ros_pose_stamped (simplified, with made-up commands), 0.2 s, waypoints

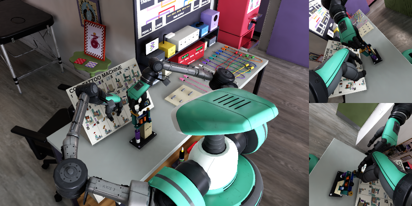R 462 -74 1117, 1 4 -100, 19 98 4, 4, tips 15 34 124, 16 60 125, 7 45 65, -10 43 58, -22 41 52. L 488 36 1141, 0 0 -100, -9 100 0, 12, tips 15 -28 124, 15 -66 126, 7 -43 74, -10 -41 66, -21 -39 59. Base. Camera -223 566 1950, 51 -56 -65, -74 -67 0
right_pose: {position: {x: 0.4622, y: -0.0745, z: 1.1175}, orientation: {x: 0.095, y: 0.995, z: 0.022, w: 0.005}}
right_gripper: {position: 0.0035}
right_thumb: {thumb_x: 0.0153, thumb_y: 0.0338, thumb_z: 0.1241}
right_index: {index_x: 0.0157, index_y: 0.0601, index_z: 0.1253}
right_middle: {middle_x: 0.0067, middle_y: 0.0446, middle_z: 0.0654}
right_ring: {ring_x: -0.0100, ring_y: 0.0426, ring_z: 0.0579}
right_little: {little_x: -0.0220, little_y: 0.0407, little_z: 0.0525}
left_pose: {position: {x: 0.4875, y: 0.0357, z: 1.1409}, orientation: {x: 0.043, y: -0.999, z: 0.000, w: 0.001}}
left_gripper: {position: 0.0121}
left_thumb: {thumb_x: 0.0155, thumb_y: -0.0276, thumb_z: 0.1243}
left_index: {index_x: 0.0152, index_y: -0.0661, index_z: 0.1256}
left_middle: {middle_x: 0.0067, middle_y: -0.0432, middle_z: 0.0740}
left_ring: {ring_x: -0.0101, ring_y: -0.0407, ring_z: 0.0663}
left_little: {little_x: -0.0212, little_y: -0.0392, little_z: 0.0594}
base: {forward: 0.0000, left: 0.0000, turn_left: 0.000}

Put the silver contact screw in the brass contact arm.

right_pose: {position: {x: 0.4625, y: -0.0745, z: 1.1166}, orientation: {x: 0.095, y: 0.995, z: 0.022, w: 0.005}}
right_gripper: {position: 0.0002}
right_thumb: {thumb_x: 0.0161, thumb_y: 0.0401, thumb_z: 0.1222}
right_index: {index_x: 0.0166, index_y: 0.0537, index_z: 0.1234}
right_middle: {middle_x: 0.0068, middle_y: 0.0446, middle_z: 0.0652}
right_ring: {ring_x: -0.0101, ring_y: 0.0426, ring_z: 0.0579}
right_little: {little_x: -0.0217, little_y: 0.0407, little_z: 0.0525}
left_pose: {position: {x: 0.4874, y: 0.0356, z: 1.1409}, orientation: {x: 0.043, y: -0.999, z: 0.000, w: 0.001}}
left_gripper: {position: 0.0122}
left_thumb: {thumb_x: 0.0154, thumb_y: -0.0277, thumb_z: 0.1243}
left_index: {index_x: 0.0152, index_y: -0.0658, index_z: 0.1255}
left_middle: {middle_x: 0.0066, middle_y: -0.0433, middle_z: 0.0742}
left_ring: {ring_x: -0.0101, ring_y: -0.0407, ring_z: 0.0665}
left_little: {little_x: -0.0209, little_y: -0.0392, little_z: 0.0594}
base: {forward: 0.0000, left: 0.0001, turn_left: 0.000}
